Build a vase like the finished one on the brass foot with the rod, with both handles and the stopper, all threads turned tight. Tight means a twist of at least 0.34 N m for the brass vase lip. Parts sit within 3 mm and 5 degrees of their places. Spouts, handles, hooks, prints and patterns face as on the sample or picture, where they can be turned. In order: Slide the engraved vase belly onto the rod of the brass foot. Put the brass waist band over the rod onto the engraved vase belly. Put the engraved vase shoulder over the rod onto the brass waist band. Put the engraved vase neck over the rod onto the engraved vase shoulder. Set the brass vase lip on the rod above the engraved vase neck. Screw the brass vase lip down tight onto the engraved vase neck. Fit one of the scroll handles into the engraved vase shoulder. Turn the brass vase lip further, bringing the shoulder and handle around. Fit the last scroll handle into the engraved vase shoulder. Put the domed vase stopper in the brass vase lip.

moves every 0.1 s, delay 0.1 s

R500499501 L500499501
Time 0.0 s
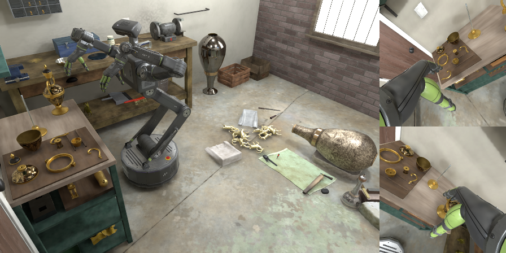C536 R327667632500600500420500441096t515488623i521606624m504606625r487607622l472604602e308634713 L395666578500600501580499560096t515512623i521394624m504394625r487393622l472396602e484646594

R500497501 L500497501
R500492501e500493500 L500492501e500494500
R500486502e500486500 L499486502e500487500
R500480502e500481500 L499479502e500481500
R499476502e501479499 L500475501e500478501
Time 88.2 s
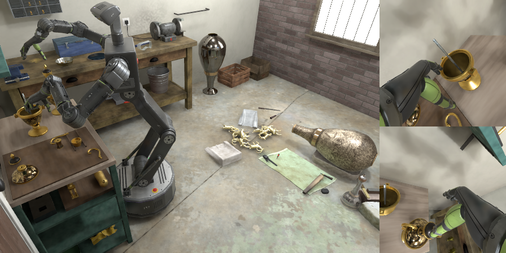C536 R265645634491600499401491486096t515488623i521606624m504606625r487607622l472604602e314623709 L281702576484599498596516522096t517510624i521395624m506401625r490460566l479461560e357680522

Lm500496500
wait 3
Lt500501500
hold
hold
R505497510500495501500 L501493489500501499500t500493501i500510501m500507500
R509496521499489502500 L500487477t500487502i500516501m500512500
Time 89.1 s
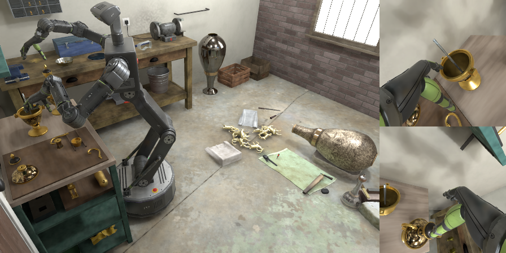C536 R265645635491600499401491486096t515488623i521606624m504606625r487607622l472604602e314623709 L281702576484599498596516522096t515513623i524395624m506394625r490460566l479461560e357680522

R512494528499486502500e521507535 L500485464500501498500t500486502m500512500e512486476
R513494528499486502500 L501490454501502498500t500489501i500512500m500512500e519485471
R509495518499491502500 L503500447501502498500i500512500m500512500
L505510445500502497500i500505500m500512500
L505517446500502497500t500498498i500505500m500506500
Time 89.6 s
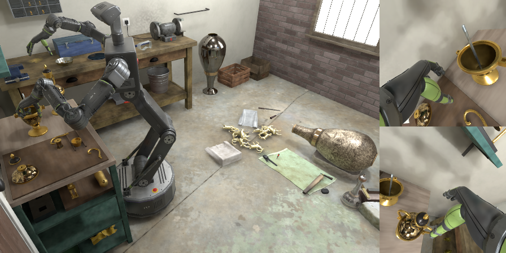C536 R270643647487599495407486466096t515488623i521606624m504606625r487607622l472604602e324627724 L281699553488599499597512519065t515495626i524418625m506413625r490460566l479461560e366675510

L505520447501502498500t500493499i500503500m500505500
L506519448501502498500t500491500m500503500
L508518449500502497500t500497500i500503500m500504500
L508515449500502497500t501483498i499510499m500511498r500500498l500500498
L508513448500502498500t500496500i500502500m500502500r500501500l501500500e519489488
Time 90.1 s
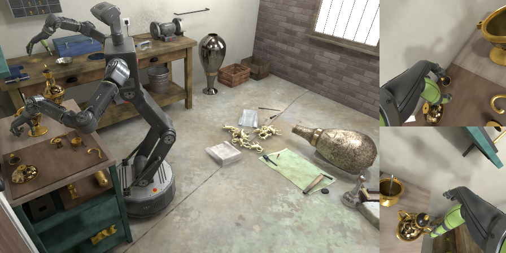C536 R269643646488599495407487466096t515488623i521606624m504606625r487607622l472604602e324627724 L284710525494600500599506515052t515488625i524422625m506421625r490460566l479461560e381672500

L509510447500502498500t501481497i499507499m500507498r500500498l500500498
L511507446500502498500t499505501i500494501m500495501r500500501l500500501
L512506446500502498500t499506500
L511507449499501498500t499510501i501494500m500494501r500500502
L509514461499501498500
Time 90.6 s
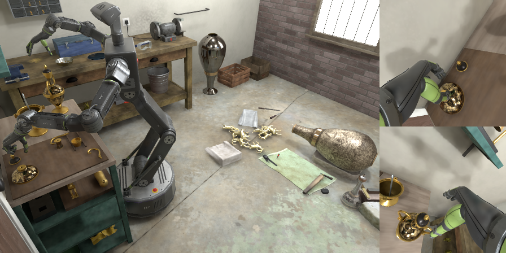C536 R269643646488599495407487466096t515488623i521606624m504606625r487607622l472604602e324627724 L289715496499600500599501511046t515483624i523422626m506423625r490460565l478461559e390666494

L506521474500501498500
L503515488500501499500
hold
hold
hold
